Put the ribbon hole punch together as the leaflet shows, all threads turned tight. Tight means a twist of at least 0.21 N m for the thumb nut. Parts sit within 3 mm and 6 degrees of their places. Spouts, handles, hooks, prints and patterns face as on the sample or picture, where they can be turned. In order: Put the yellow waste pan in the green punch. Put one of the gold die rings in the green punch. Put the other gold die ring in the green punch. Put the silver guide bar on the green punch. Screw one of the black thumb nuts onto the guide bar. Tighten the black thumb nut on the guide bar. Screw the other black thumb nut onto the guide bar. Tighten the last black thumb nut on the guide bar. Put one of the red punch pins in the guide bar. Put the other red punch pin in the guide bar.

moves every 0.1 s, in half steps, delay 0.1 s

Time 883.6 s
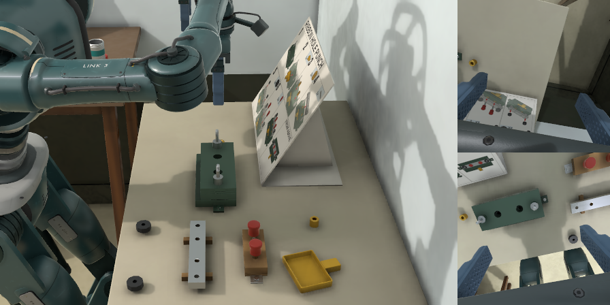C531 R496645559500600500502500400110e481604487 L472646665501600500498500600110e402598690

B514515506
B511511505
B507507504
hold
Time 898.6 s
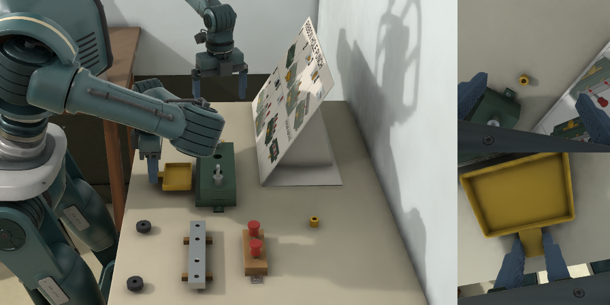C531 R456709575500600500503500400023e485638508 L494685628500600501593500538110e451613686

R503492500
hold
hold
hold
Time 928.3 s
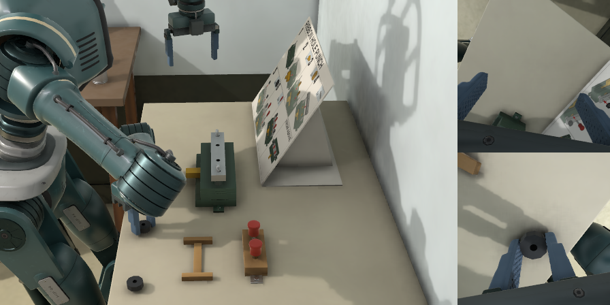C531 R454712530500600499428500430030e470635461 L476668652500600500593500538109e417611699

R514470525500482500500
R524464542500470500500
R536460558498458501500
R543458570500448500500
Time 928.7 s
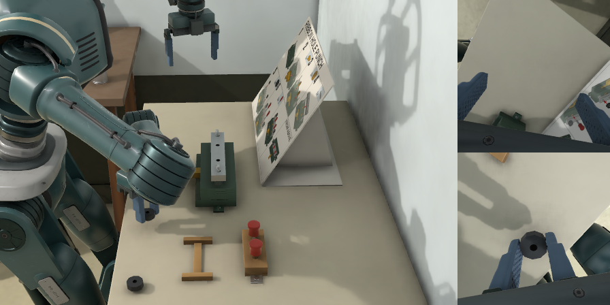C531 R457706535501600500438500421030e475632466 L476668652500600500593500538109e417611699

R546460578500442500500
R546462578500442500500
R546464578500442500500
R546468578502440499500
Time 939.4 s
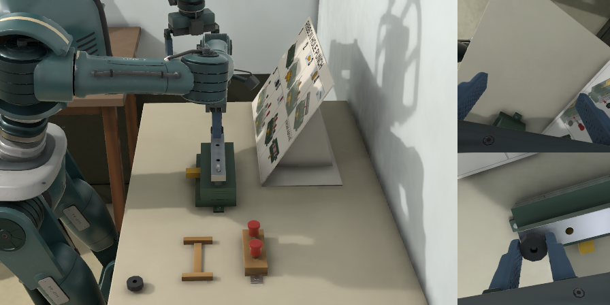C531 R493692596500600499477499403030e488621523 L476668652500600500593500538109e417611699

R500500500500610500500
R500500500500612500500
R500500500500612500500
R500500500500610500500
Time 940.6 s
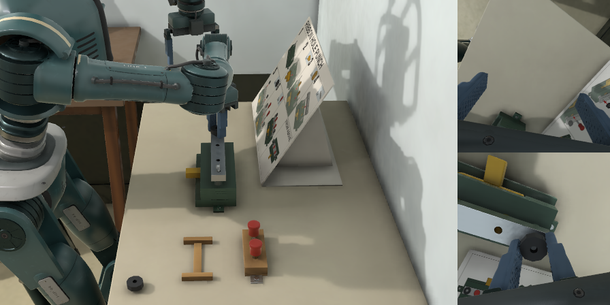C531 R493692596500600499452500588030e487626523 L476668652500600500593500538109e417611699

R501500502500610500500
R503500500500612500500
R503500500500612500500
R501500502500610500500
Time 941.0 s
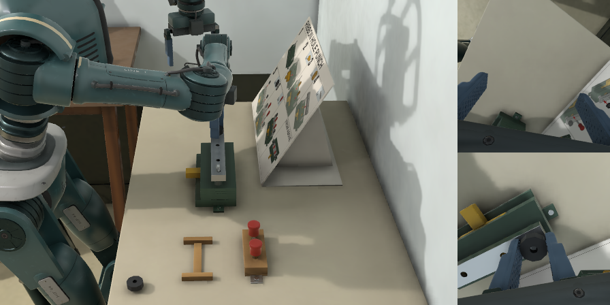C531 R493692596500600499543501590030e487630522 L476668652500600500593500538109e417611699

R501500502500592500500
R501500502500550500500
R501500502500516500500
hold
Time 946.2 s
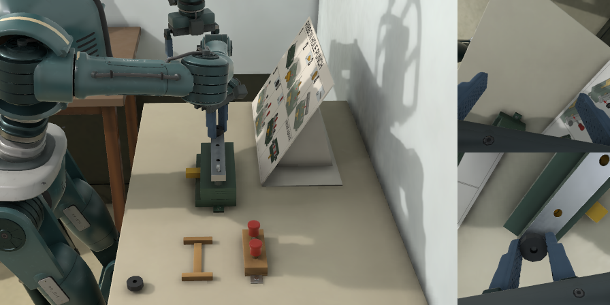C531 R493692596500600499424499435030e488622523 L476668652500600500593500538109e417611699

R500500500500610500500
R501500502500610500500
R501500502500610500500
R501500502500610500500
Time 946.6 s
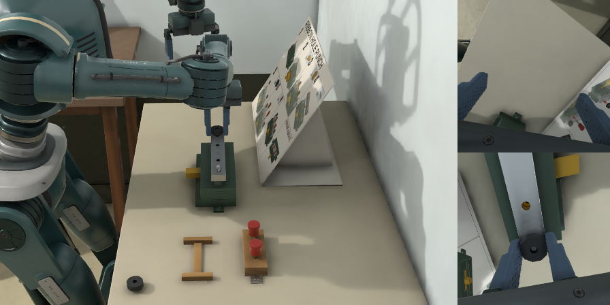C531 R493692596500600499401500512030e488624523 L476668652500600500593500538109e417611699

R501500502500610500500e497516500
R501500502500612500500
R501500502500612500500
R501500502500610500500
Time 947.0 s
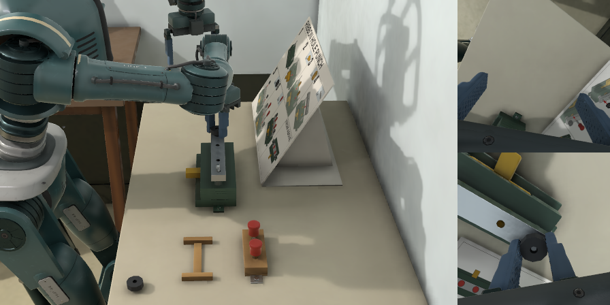C531 R493692596500600499435500576030e487626523 L476668652500600500593500538109e417611699

R503500500500610500500
R503500500500610500500
R503500500500610500500
R503500500500612500500
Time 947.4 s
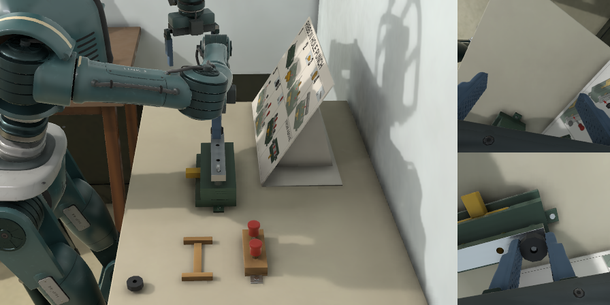C531 R493692596500600499522501597030e487629522 L476668652500600500593500538109e417611699

R503500500500612500500
R503500500500594500500
R503498500500550500500
hold
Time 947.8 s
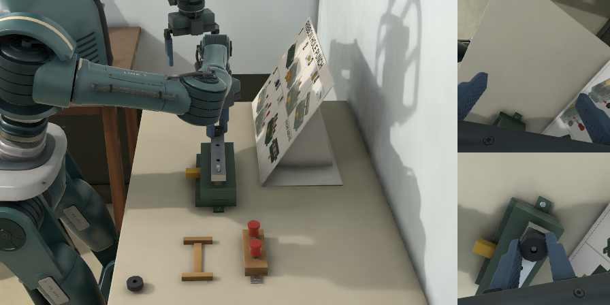C531 R493692596500600499582501558030e486631522 L476668652500600500593500538109e417611699

hold
R502498499500500500510
R502498499500500500508
hold
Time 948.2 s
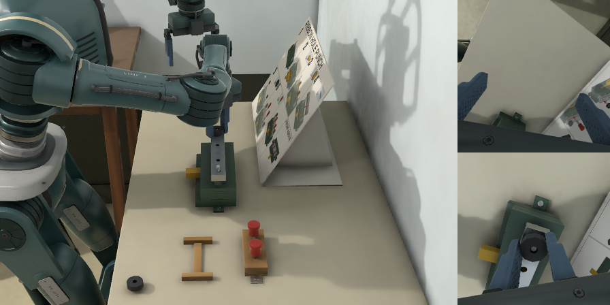C531 R493692596500600499583501556030e486631522 L476668652500600500593500538109e417611699

hold
R498502501500496500500
R498502501500462500500
R500500500500418500500
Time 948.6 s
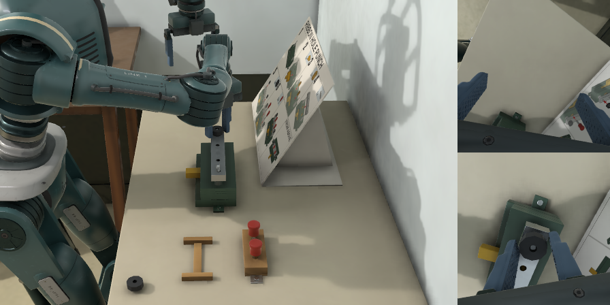C531 R493692596500600499582501557038e486631522 L476668652500600500593500538109e417611699

R500498500500396500500
R500500500500390500500
R500502500500390500500
R500500500500390500500
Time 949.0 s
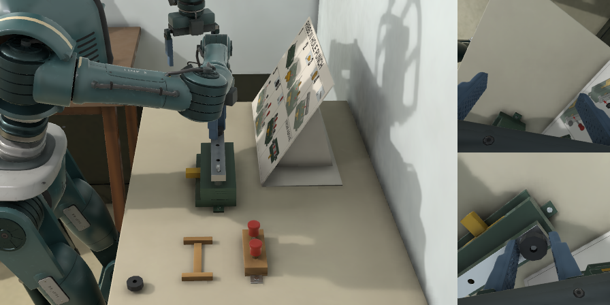C531 R493692596500600499515501599038e487628523 L476668652500600500593500538109e417611699

R500500500500390500500
R500500500500390500500
R500500500500390500500
R500500500500388500500
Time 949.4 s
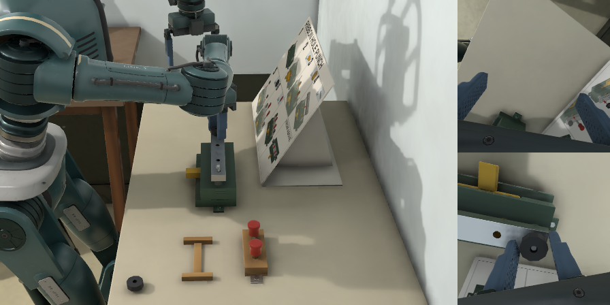C531 R493692596500600499445501584038e487626523 L476668652500600500593500538109e417611699

R500500500500390500500
R500500500500390500500
R500500500500390500500
R500500500500390500500
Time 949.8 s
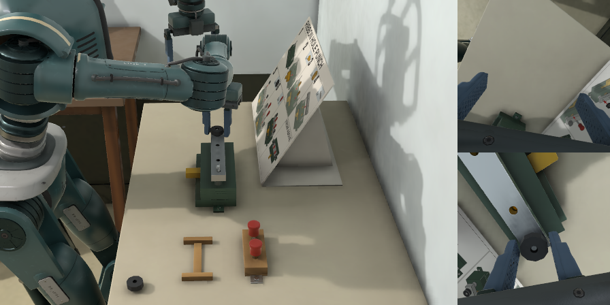C531 R493692596500600499400500505038e488623523 L476668652500600500593500538109e417611699

R500500500500390500500
R500500500498390501500
R500500500498388501500
R502500499500390500500
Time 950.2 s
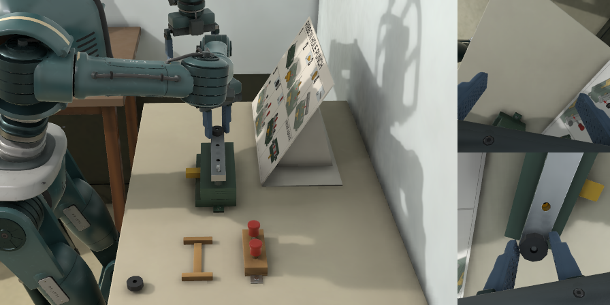C531 R493692596500600499430499429038e488622524 L476668652500600500593500538109e417611699

R502500499500390500500
R500500500500390500500
R498500501501390502500
R500500500498390501500
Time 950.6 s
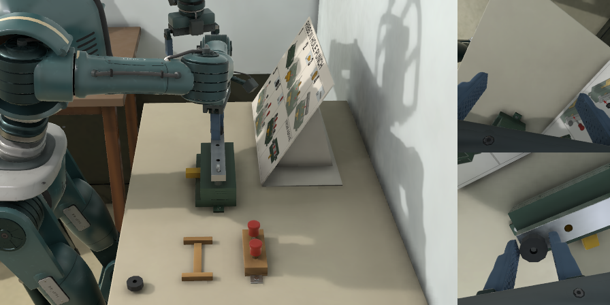C531 R493692596500600500506500400038e488621524 L476668652500600500593500538109e417611699

R502500499500390500500
R500500500500392500500
R500500500500426500500
hold
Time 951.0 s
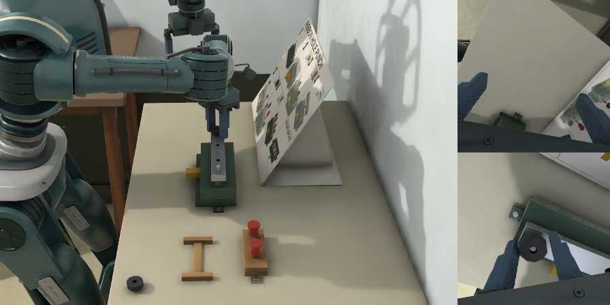C531 R493692596500600500575500434038e488620524 L476668652500600500593500538109e417611699

R500500500500496500500
R500500500500500500487
hold
hold
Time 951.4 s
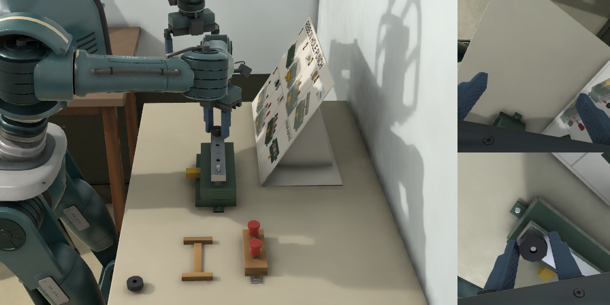C531 R493692596500600500579500439034e488620524 L476668652500600500593500538109e417611699

hold
R502500499500504500500
R502500499500538500493
R502500499500582500504
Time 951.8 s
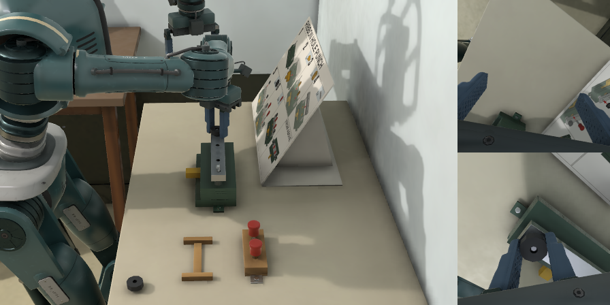C531 R493692596500600500571500430030e488620524 L476668652500600500593500538109e417611699

R502500499500604500500
R502500499500610500500
R500500500500610500500
R500500500500610500500
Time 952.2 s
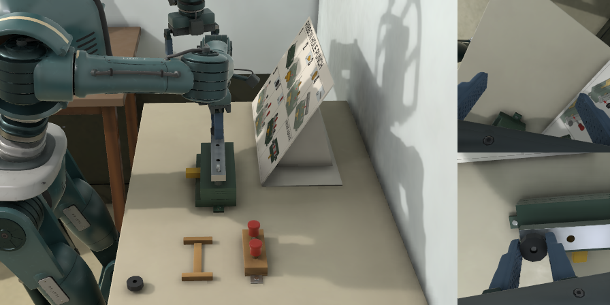C531 R493692596500600500498500400030e488621524 L476668652500600500593500538109e417611699

R500500500500612500500
R500500500500612500500
R500500500500610500500
R500500500500610500500
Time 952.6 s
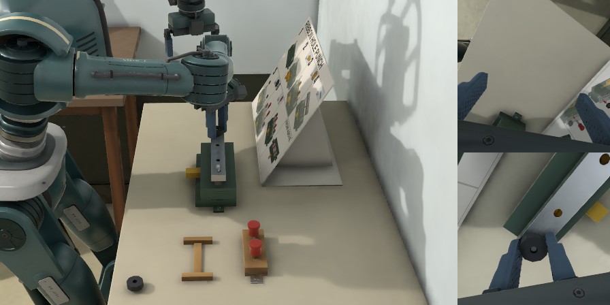C531 R493692596500600500424500435030e488622523 L476668652500600500593500538109e417611699

R500500500500610500500
R500500500500610500500
R500500500500610500500
R501500502500610500500
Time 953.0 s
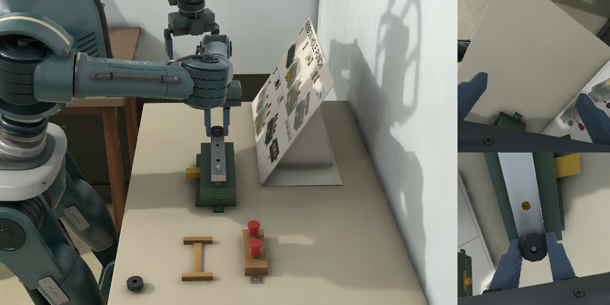C531 R493692596500600499401500512030e488624523 L476668652500600500593500538109e417611699

R501500502500610500500
R501500502500610500500
R501500502500612500500
R501500502500612500500e497516500
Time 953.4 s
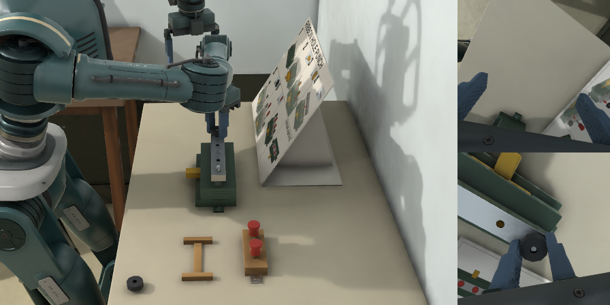C531 R493693596500600499434500575030e487625523 L476668652500600500593500538109e417611699

R501500502500610500500
R503500500500610500500
R503500500500610500500
R503500500500612500500
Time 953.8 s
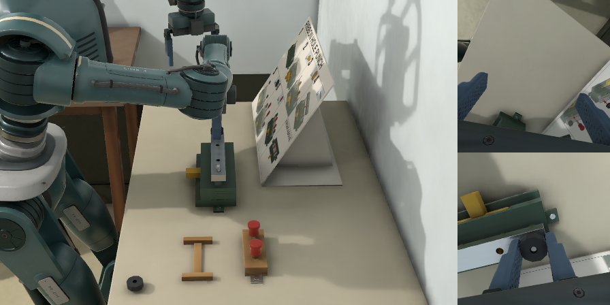C531 R493693596500600499512501599030e487628523 L476668652500600500593500538109e417611699

R503498500500612500500
R503498500500608500500
R503498500500572500500
R503498500500528500500
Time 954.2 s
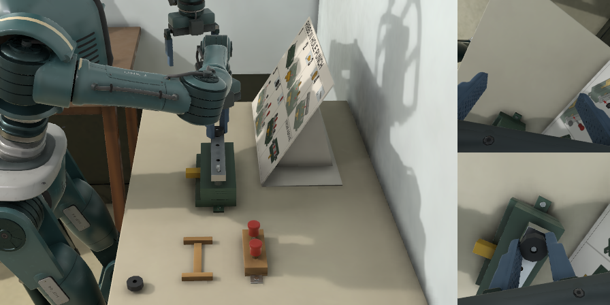C531 R493693596499600499581501558030e486631522 L476668652500600500593500538109e417611699

hold
hold
R503498500500500500510
R503498500500500500508
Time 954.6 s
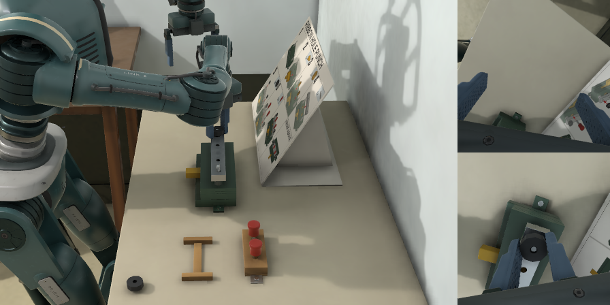C531 R493693596499600499583501556030e486631522 L476668652500600500593500538109e417611699

hold
hold
R497500500500482500500
R497500500500440500500
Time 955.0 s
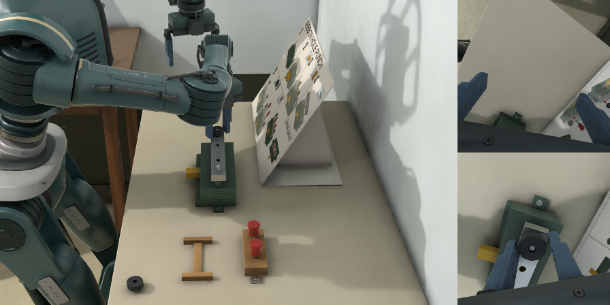C531 R493692596499600499582501557038e486631522 L476668652500600500593500538109e417611699

R500500500500404500500
R500500500500392500500
R500502500500390500500
R500500500500388500500
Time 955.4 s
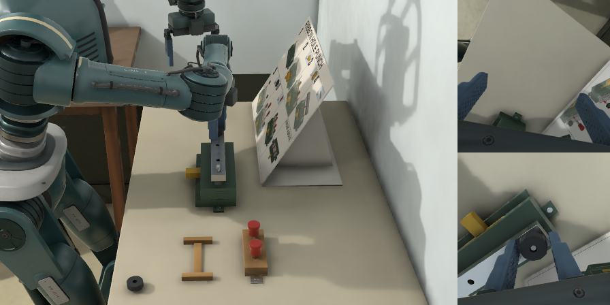C531 R493693596500600499516501599038e487628523 L476668652500600500593500538109e417611699

R500500500500388500500
R500500500500390500500
R500500500500390500500
R500500500500390500500
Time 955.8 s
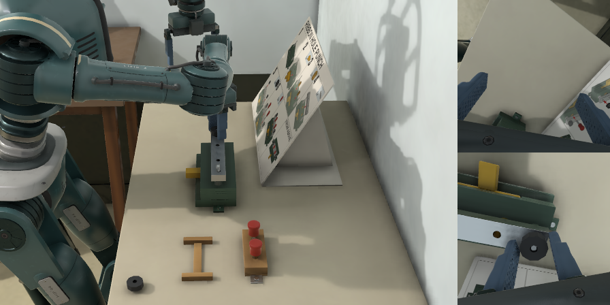C531 R493692596500600499437501577038e487626523 L476668652500600500593500538109e417611699

R500500500501390502500
R500500500501390502500
R502500499500390500500
R500500500500390500500
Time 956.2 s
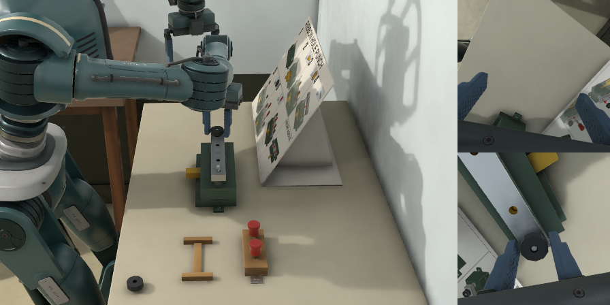C531 R493692596500600499400500505038e488624523 L476668652500600500593500538109e417611699

R498500501500390500500
R500500500500390500500
R500500500500390500500
R500500500500390500500
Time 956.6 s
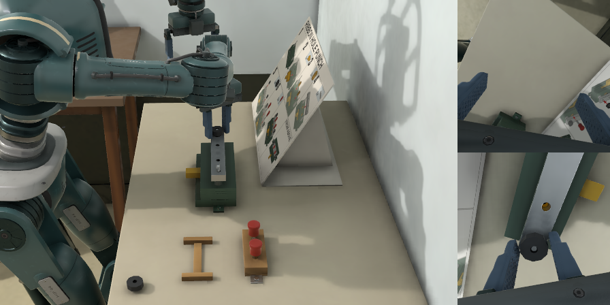C531 R493693596500600499429500429038e488622524 L476668652500600500593500538109e417611699

R500500500500390500500
R500500500500390500500
R500500500498390501500
R500500500498388501500
